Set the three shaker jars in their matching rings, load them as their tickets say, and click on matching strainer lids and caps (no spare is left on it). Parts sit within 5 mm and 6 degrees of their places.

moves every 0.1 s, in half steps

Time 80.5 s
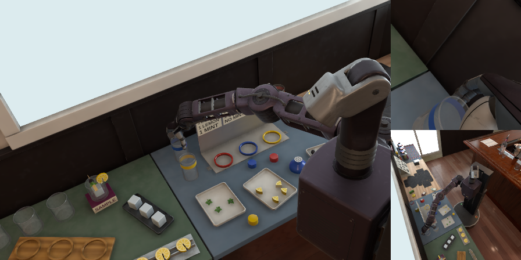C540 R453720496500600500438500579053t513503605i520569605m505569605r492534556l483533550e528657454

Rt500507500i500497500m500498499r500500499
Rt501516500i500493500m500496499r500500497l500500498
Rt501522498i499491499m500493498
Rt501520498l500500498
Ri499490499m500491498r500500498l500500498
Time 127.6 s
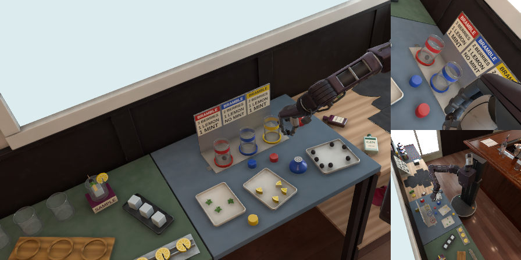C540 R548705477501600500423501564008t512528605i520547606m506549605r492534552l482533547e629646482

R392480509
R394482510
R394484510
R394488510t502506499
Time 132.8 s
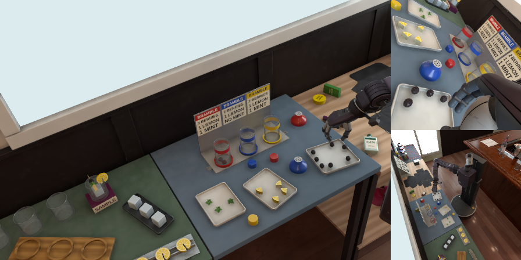C540 R589719477499600501404499527026t513520604i520559606m506559606r492534556l482533550e673653467

R558548460
R538544466
R520532475
hold
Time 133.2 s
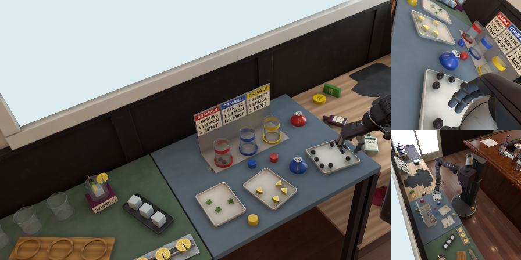C540 R597727470499600500404499527026t513520604i520559606m506559606r492534556l482533550e679654462

hold
hold
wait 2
R496500500
R496502500
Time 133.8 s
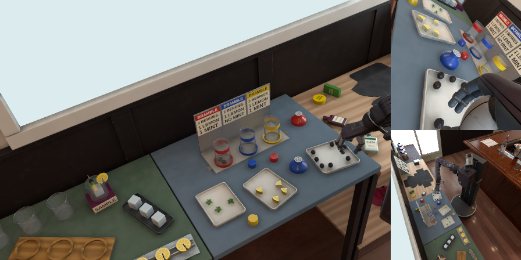C540 R596727470499600500404499527026t513520604i520559606m506559606r492534556l482533550e679654462

hold
hold
hold
R498518500
R496536502500498498500
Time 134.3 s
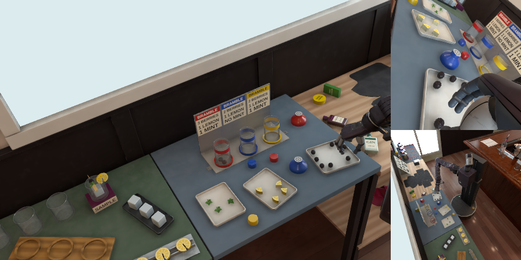C540 R596729470500600500404499527026t513520604i520559606m506559606r492534556l482533550e678655463

R496540502
R498530500500500500500
R498516498
hold
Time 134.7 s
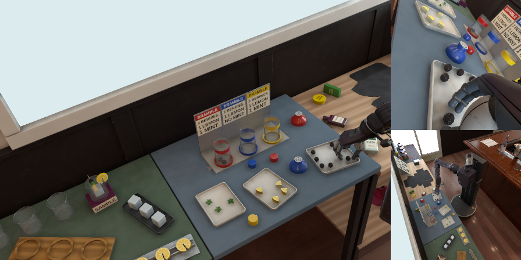C540 R596735471500600500404500527026t513520604i520559606m506559606r492534556l482533550e675656465

hold
R500500498
hold
Rt500505500i500494500m500494500
hold
Ri500494499m500494499
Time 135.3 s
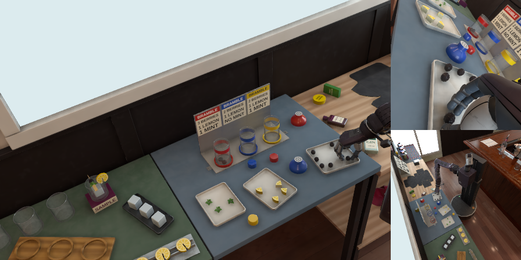C540 R596736471500600500404500527017t513524604i520554606m506554606r492534556l482533550e675656465

Rt500504500i500494499m500494499
Ri500495500m500494500
Rt500504500i500496500
Rt500499500i500501500m500495500
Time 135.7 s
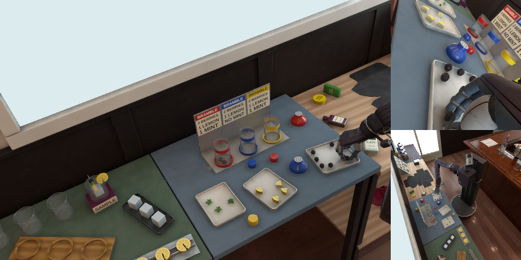C540 R596735471500600500404500527010t513526605i520550606m506548606r492534556l482533550e675656465

Rt500499500m500494500
Rm500494500
Rt500507499i500497500m499500499r500500499
Rr500500498l500500499
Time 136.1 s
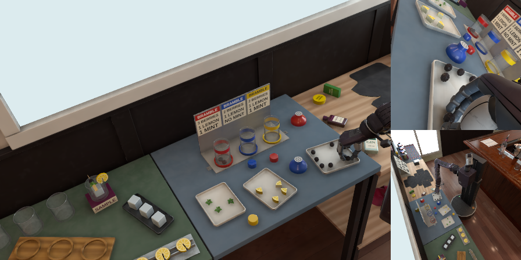C540 R596735471500600500404500527009t513526605i520550605m505546606r492534555l482533550e675656465

Rm500501498l500500498
Ri499497499m500498499r499500497
Rm500497499l501500498
hold
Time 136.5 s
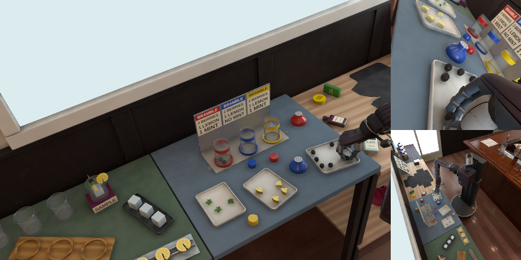C540 R596735471500600500404500527008t512527605i520549606m505547605r491534552l482533547e675656465

R498496498
R498478498
R496456498
R484434499500502500500
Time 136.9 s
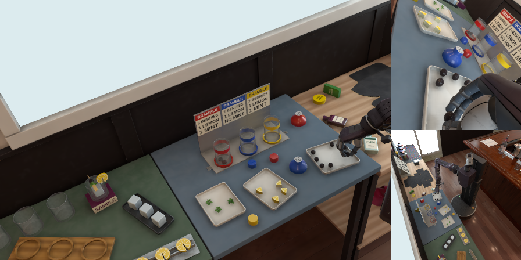C540 R595729471500600500404500527008t512527605i520549605m505546605r491534552l482533547e677655464

R464420500500504500500
R440422504500506498500
R420434509500508498500
R407448512500510500500e417480555
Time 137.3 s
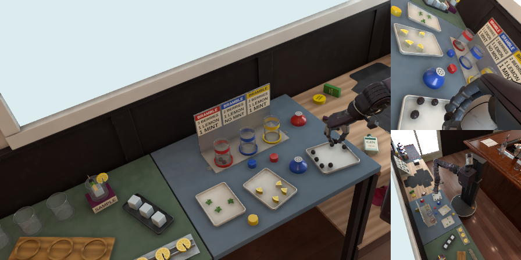C540 R582714472500600500405501532008t512527605i520549605m505546605r491534552l482533547e671653468

R400458510500512500500
R398464510502512500500
R396468510500512500500
R394472510500510502500
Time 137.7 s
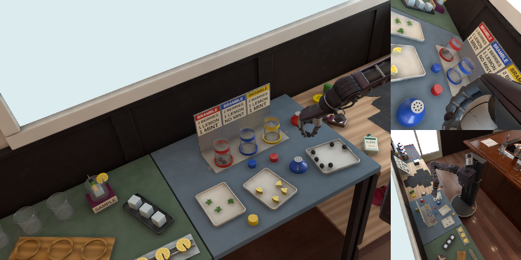C540 R561707475501600500408501540008t512527605i520549605m505546605r491534552l482533547e650649478

R396476510502510502500
R394480510502512502500
R394484510500512500500e396488504
R394486510500510500500e398484496
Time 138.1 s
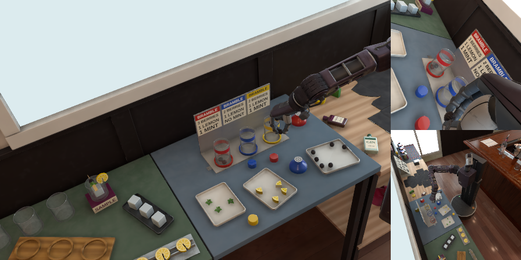C540 R541703478501600499411501546008t512527605i520549605m505546605r491534552l482533547e627646482

R394486510502510502500
R394490510502510502500
R395490512502512502500
R395494512502512500500
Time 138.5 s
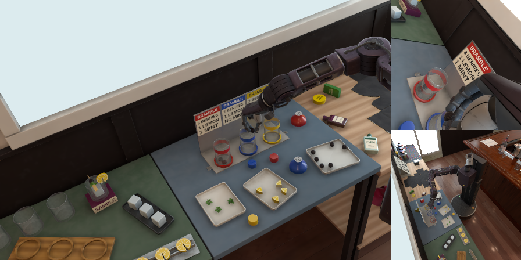C540 R516701481500600500416501554008t512527605i520549605m505546605r491534552l482533547e605645478

R395498512502510500500
R395504512502508502500
R401512512502506502500
R428536508
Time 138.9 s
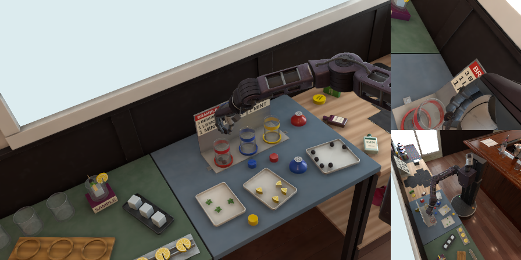C540 R495703484501600499419501558008t512527605i520549605m505546605r491534552l482533547e584649468

R460558504
R486560505
R498546502
R502524500
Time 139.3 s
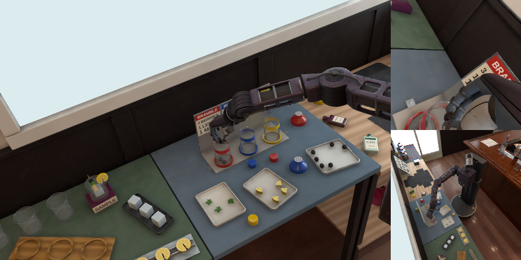C540 R492714485501600500419500558008t512527605i520549605m505546605r491534552l482533547e577656463

hold
hold
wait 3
R502498498
hold
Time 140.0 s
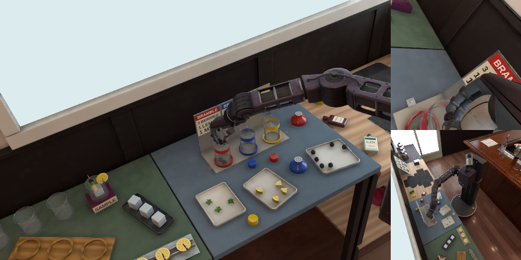C540 R492714485500600500419500558008t512527605i520549605m505546605r491534552l482533547e577657463

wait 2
Rt500502500i500499500m500499500
Rt499500500i500499500m500499500
Rt500498500i500502500m500502500
Rt500496500i500504500m500504500
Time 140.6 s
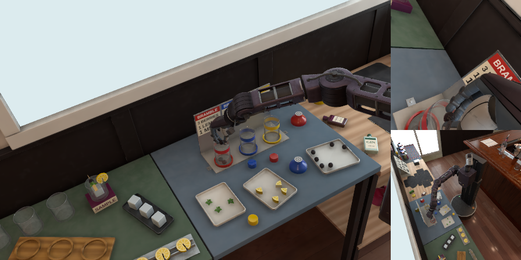C540 R492714485500600500419500558010t512526605i520550606m505547606r491534552l482533547e577657463

Rt501491499i500510499m500513499r500500501l500500501
Rt500494500i500508500m500511500r500500502
Ri500505500m500507500
Rt500500499r500500502l500500501
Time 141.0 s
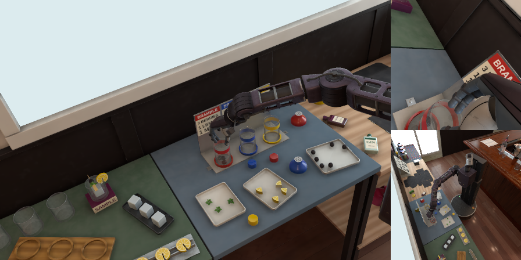C540 R492714485500600500419500558027t512519605i520558605m505558605r491534554l482533548e577657463

Rt500501500l500500501
Rl500500501
R502486496r500500501l500500501
R502464496
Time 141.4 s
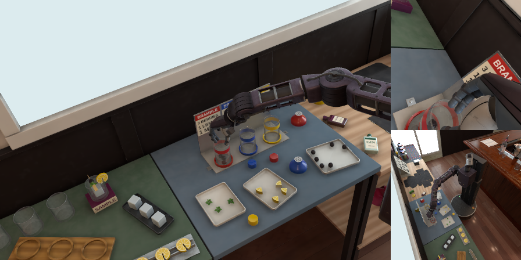C540 R492713485500600500419500558026t512520605i520559605m505558605r491534555l482533549e578656463

R520452495500498500500
R555456487500494500500l501500501
R589470481500486500500
R607484477498480500500
